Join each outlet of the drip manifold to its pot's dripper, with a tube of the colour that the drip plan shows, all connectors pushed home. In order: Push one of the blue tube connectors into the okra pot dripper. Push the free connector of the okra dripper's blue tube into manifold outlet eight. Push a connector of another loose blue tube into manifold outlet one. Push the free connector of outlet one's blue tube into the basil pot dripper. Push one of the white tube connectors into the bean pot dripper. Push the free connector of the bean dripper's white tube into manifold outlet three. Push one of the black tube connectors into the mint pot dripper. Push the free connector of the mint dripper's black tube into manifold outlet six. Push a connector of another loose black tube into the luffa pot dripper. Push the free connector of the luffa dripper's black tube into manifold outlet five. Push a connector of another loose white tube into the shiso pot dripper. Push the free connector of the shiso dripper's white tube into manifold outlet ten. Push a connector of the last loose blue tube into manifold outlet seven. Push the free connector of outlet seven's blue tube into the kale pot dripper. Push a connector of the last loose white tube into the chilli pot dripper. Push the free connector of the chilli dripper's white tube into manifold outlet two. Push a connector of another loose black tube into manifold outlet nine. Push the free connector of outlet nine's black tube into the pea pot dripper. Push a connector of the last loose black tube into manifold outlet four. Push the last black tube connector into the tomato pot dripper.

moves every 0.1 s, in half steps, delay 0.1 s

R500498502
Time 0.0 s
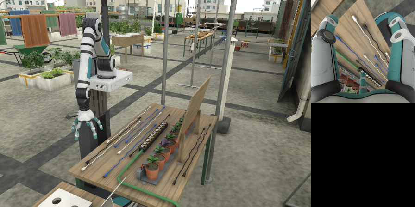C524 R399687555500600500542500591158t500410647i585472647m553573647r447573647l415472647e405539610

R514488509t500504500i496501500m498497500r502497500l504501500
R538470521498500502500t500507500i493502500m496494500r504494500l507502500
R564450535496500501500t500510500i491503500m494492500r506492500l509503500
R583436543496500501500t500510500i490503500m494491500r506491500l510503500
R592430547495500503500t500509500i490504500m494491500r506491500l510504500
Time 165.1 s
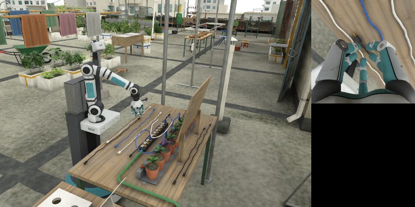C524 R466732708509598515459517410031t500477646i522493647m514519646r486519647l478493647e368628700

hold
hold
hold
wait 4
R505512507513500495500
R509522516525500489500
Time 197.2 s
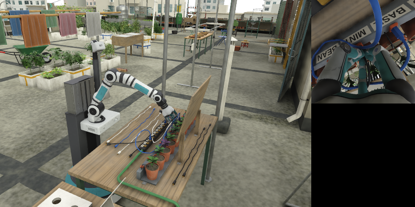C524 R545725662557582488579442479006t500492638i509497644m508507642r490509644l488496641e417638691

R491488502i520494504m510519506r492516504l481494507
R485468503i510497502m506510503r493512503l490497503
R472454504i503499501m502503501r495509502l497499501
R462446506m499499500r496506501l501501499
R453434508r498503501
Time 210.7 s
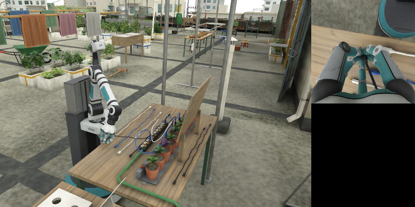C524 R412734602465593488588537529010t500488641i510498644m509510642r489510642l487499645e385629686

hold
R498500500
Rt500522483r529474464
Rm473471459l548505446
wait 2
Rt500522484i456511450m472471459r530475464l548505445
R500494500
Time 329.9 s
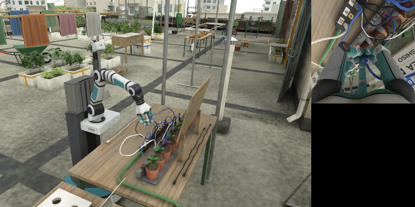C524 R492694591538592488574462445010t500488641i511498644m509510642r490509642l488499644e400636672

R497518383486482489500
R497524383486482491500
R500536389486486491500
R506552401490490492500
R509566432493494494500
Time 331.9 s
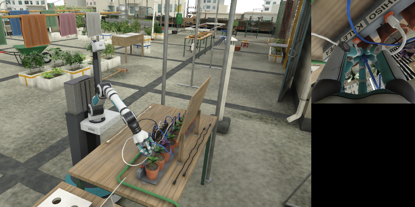C524 R495720552550585483577448464010t500488641i511498644m509510642r490509642l488499644e409653648

hold
hold
hold
hold
hold
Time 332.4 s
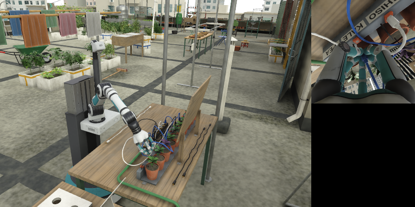C524 R495720552550585483577448464010t500488641i511498644m509510642r490509642l488499644e409653648

hold
hold
R500510502
R500520502502500502500
R498522502
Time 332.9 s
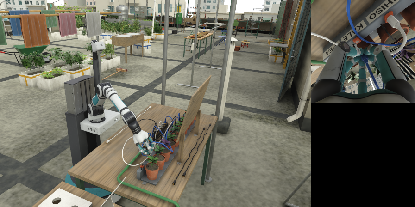C524 R495721552550585483577448464010t500488641i511498644m509510642r490509642l488499644e409653648

R498516502
R498514502
R500514502
R500516502
R502522500
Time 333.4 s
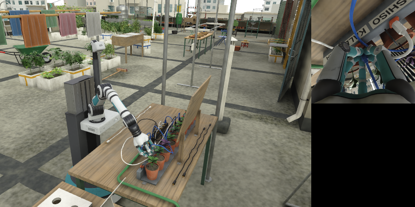C524 R495725553549585484578448464010t500488641i511498644m509510642r490509642l488499644e410654647

R502520498
R502520498
hold
hold
R500502500
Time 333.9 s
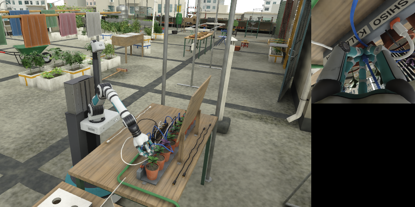C524 R495726553550585482577447465009t500488640i511498644m510509642r491509642l489499644e410653647

R500488500
R500476500
R498472502
R497482503
R498492502
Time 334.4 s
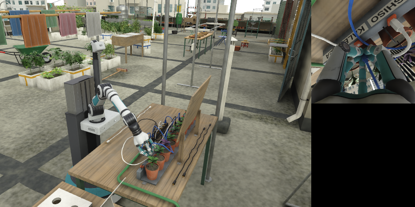C524 R495722552549586484578449464010t500488640i511498644m509509642r491509642l488499644e410653647

hold
hold
hold
hold
R500502500502498498500
R500508500504496499500
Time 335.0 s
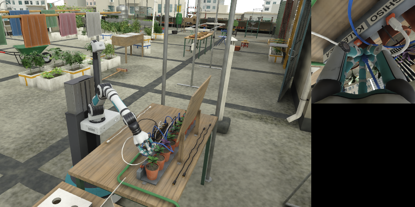C524 R495722552549586484578449464010t500488640i511498644m509509642r491509642l488499644e410653647

R498514500
R498514500
R500512502
R500514502
R500520500
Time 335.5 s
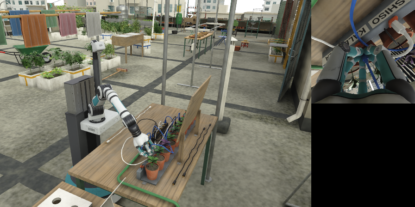C524 R495725552550586486578449464009t500488640i511498644m510509642r491509642l489499644e410655646

R502524498
R503524497502500500500
R503522497
hold
hold
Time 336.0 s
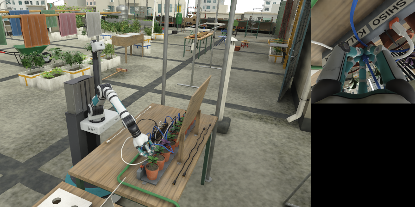C524 R495726552551585485577447465009t500488640i512498644m510509642r491509642l489499644e410655646

R500506498
R500490498
R498480498
R498474500
R498482502
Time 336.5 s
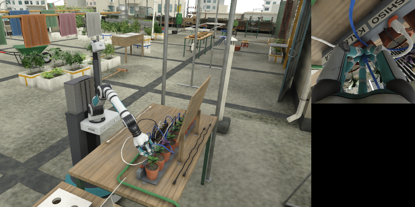C524 R495723552550586486578449464009t500488640i511498644m510509642r491509642l489499644e410655646

hold
hold
hold
R500502500
R502508500502500500500
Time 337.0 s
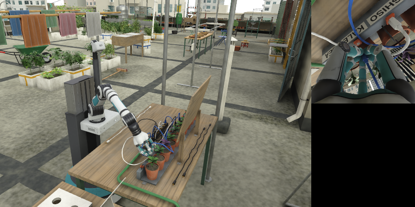C524 R495722552550586487578449464009t500488640i511498644m510509642r491509642l489499644e410655646

R502512500
R500514500
R498514502
R498518502
R500522500
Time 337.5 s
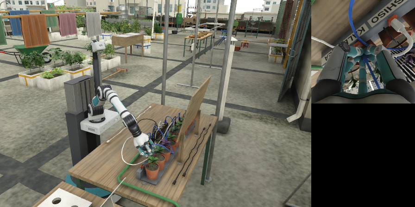C524 R496724552550586487578449464009t500488640i512498644m510509642r491509642l489499644e411656645

R503526497
R503526497502500500500
hold
hold
R501508496
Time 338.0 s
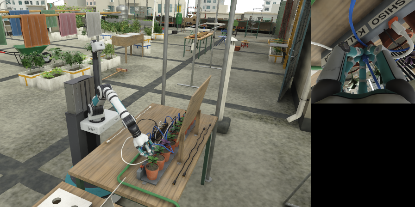C524 R496725552551585486577447465009t500488640i512498645m510509642r492509642l489500644e410655646

R499492496
R499482496
R498476498
R498482502
hold
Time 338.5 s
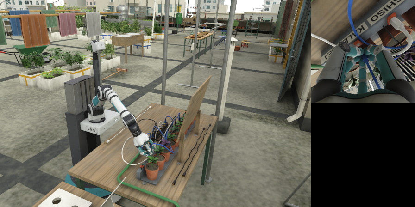C524 R496723551550586487578449464009t500488640i511498644m510509642r491509642l489499644e411656645

hold
hold
R495502505
R492508508500498500500
R494512507
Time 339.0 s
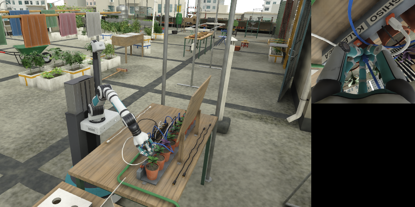C524 R495723552550586488578449464009t500488640i511498644m510509642r491509642l489499644e410655646

R497514503
R498514502
R498514502
R500516500
R502522500502500500500
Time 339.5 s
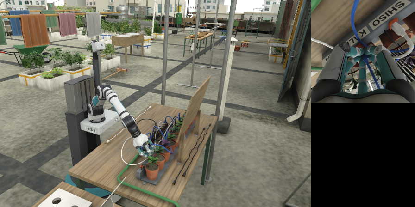C524 R495725553550585487578449465009t500488640i512498644m510509642r491509642l489500644e410655646

R502522500
hold
hold
R500506500
R500490502
R498480502
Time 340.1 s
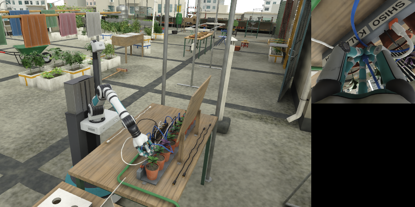C524 R495725553550585488578449464009t500488640i512498644m510509642r491509642l489500644e410655646

R498474502
R498480502
hold
hold
hold
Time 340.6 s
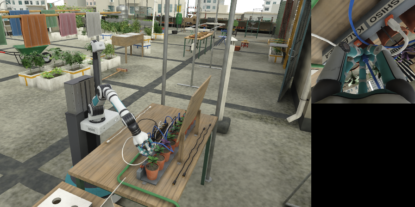C524 R495722552550586488578449464009t500488640i511498644m510509642r491509642l489500644e410655646

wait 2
R498500502
R498504498
R499508496
R499512496
R498514500
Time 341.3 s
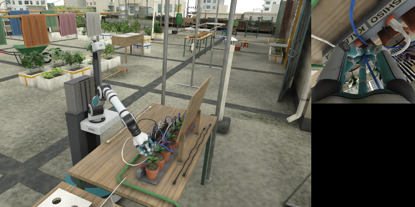C524 R495723552550586489578449464009t500488640i511498644m510509642r491509642l489500644e410655645

R498514502
R498516502
R500522498
R503526497
R503526497
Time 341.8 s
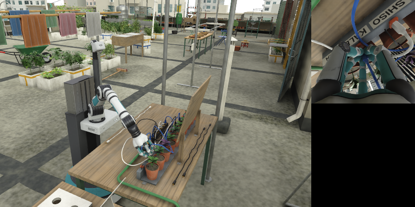C524 R495725552551585488578448465009t500488640i512498645m510509642r492509642l489500644e410656645

hold
hold
hold
R501508496
R500492498
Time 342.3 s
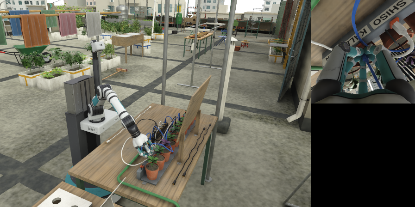C524 R494725552551585487578448465009t500488640i512497645m511509642r492510641l489500644e410655645

R501482496
R498476498
R498482502
hold
hold
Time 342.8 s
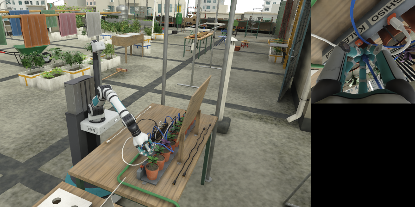C524 R495722551550586488578449464009t500488640i512497645m510509642r492510642l489500644e410656645

hold
R497504505498498489500
R496508509496496481500
R494510507497498485500
R497512503
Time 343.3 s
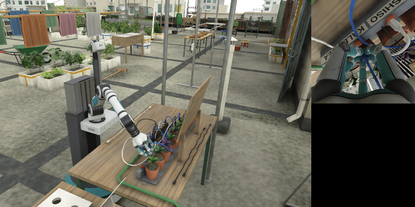C524 R495723552556582488575444466009t500488640i512497645m510509642r492510642l489500644e408654646

R500516502
R500516502
R500514500
R502516500
R502518500
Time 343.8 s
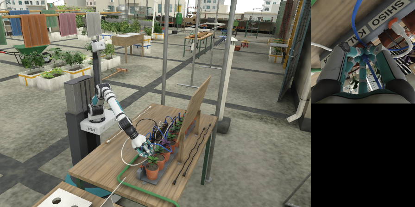C524 R494726552558580487573441466009t500489640i512497645m511509642r492510641l489500644e408653646

hold
hold
R506524499507500508500
R509530498510500512500
R509538498508500510500
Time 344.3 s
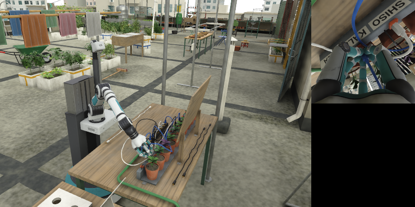C524 R494726553558581487574442466009t500489640i512497645m511509642r492510641l489500644e408654646

R509544496
R509550496
R511554494i456515450r521468463l543506453
R511554494
hold
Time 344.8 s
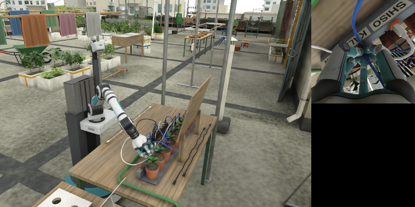C524 R495727553556582487575444466009t500489640i512495645m513507642r495510640l490502643e409655645

hold
hold
R504532499
R498514502t500524481i456515451r520468464l542507455
R495510503t500517488i465512467m476478473r515475477l533505470
Rt500501500i488505490m489495493r503493496l509499492
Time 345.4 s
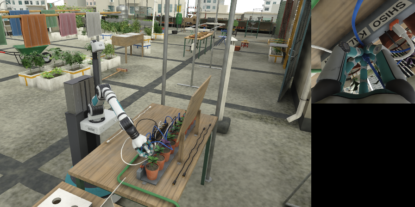C524 R494727553555582488575444465009t500489640i512495645m513507642r495510640l490502643e409655645

Rt500488506i509498501m500510503r492507505l489493502
Rt500486506i512497501m502513504r490510506l486492503
Rt500485506i513497502m502514504r488511507l485491504
Rt500494502i508498502m502511503r487511507l487491504
Rt500499501i502499501m502509503r486511507l491492503
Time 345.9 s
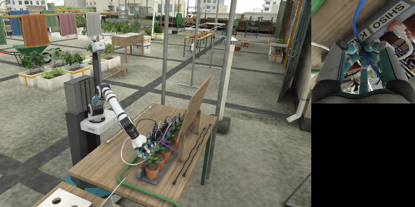C524 R494727553555583489576446465028t500474647i523493646m514518646r494515642l478495645e409654645

R503508497t500502500i499500500r485511507l493493502
R503502497502500502500r483512507
R503494497m501503501r482512507l496497502
R501482496m501501501r481513507l498499502
R501476494t500503499i499501500m500497499r489507504l500501500
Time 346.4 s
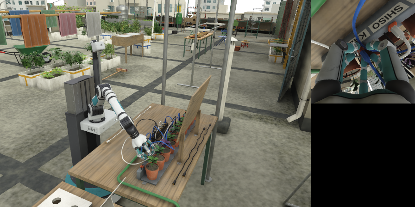C524 R494726554554584489577446465033t500475647i524492647m515524648r490517645l472488647e409654646

R499482494t500506500i496502500m497493499r496502502l505504499
Rm496492499r499500500l508505499
R497494497t500505500i495501500m496494499r499500500l507504499
Rt500506500i495501500m496495499r499501500l506503499
Rt500506500i495501500m496495500l506503500
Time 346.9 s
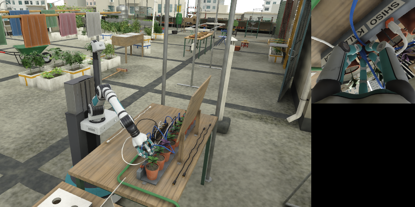C524 R494723553554584490577447465025t500482647i519494647m513517647r488519646l478492647e409654645

Rt500505500i495502500m496496500r498501501l505502500
Rt500506500i495502500m496496500l505502500
Rt500506500i495502500m496495500l506502500
Rt500504500i495502500m499499500l506502500
Rt500500499i494502499l506502499
